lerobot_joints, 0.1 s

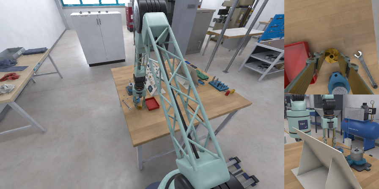R joints 4 54 107 0 20 17, 776 -49 30, -1 0 -100, 35 94 0, 49. Torso joints 281. Camera 59 182 858, 70 -25 -66, -34 -94 0
{"j1.pos": 3.8, "j2.pos": 53.8, "j3.pos": 106.8, "j4.pos": 0.3, "j5.pos": 19.8, "j6.pos": 16.5, "grip.pos": 28, "t1.pos": 280.8}

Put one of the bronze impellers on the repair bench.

{"j1.pos": 3.8, "j2.pos": 53.8, "j3.pos": 106.9, "j4.pos": 0.2, "j5.pos": 19.4, "j6.pos": 16.6, "grip.pos": 23, "t1.pos": 280.9}
